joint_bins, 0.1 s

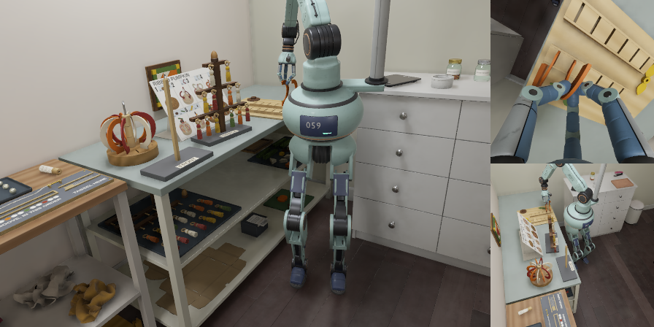R joints 156 42 109 16 42 -62, -419 -219 905, 16 -8 -98, -29 -96 3, 1, tips 0 -10 146, 5 5 145, -6 5 145. Torso joints 288. Base. Camera 1443 136 1283, -87 -28 -40, -28 96 -7

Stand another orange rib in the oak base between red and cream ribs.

128 126 128 127 130 129 17 128 128 128 128 128 128 128 128 128 128 128 128 128
